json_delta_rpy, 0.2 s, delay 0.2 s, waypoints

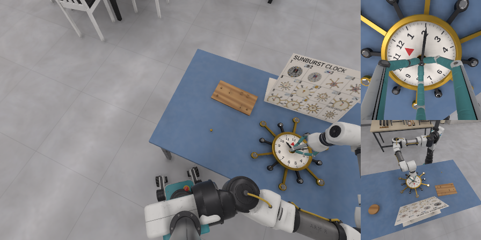R 166 -651 873, 0 0 -100, -86 51 1, 9, tips 0 -9 199, 10 6 199, -10 6 199. Base. Camera 132 -23 1755, 35 -7 -93, -22 -98 -1

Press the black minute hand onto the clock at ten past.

{"arm": {"position": {"x": -0.1, "y": 0.0, "z": 0.8}, "rotation": {"roll": -0.1, "pitch": -0.1, "yaw": -0.8}, "grip": 0.09, "thumb": {"thumb_x": 0.0, "thumb_y": -3.2, "thumb_z": 0.0}, "index": {"index_x": 3.1, "index_y": 1.8, "index_z": 0.3}, "middle": {"middle_x": -3.2, "middle_y": 1.4, "middle_z": 0.2}}}
